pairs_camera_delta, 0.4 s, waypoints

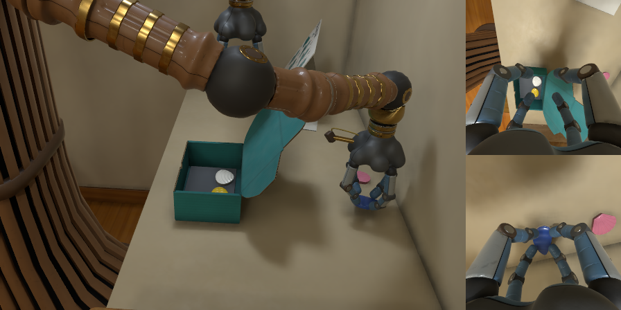R 327 101 1065, -3 85 53, 92 -19 35, 35, tips 0 -26 177, 30 0 178, 2 28 177, -32 -1 179. L 15 -214 1150, -3 85 53, 67 -37 64, 65, tips 0 42 179, 42 0 179, 0 -42 179, -42 0 179. Base. Camera 689, 3 -85 -53

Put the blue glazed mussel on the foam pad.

R: position x=+1 y=-16 z=-10 rotation rx=+0.1 ry=-0.1 rz=+0.2 grip=-15 thumb thumb_x=+0 thumb_y=+6 thumb_z=-3 index index_x=-12 index_y=+0 index_z=-6 middle middle_x=-2 middle_y=-11 middle_z=-5 ring ring_x=+14 ring_y=+1 ring_z=-6 | L: position x=+0 y=+0 z=+1 thumb thumb_x=+0 thumb_y=+0 thumb_z=+0 index index_x=+0 index_y=+0 index_z=+0 middle middle_x=+0 middle_y=+0 middle_z=+0 ring ring_x=-1 ring_y=+0 ring_z=+0 | base forward=+0 left=+0 turn_left=+0.0
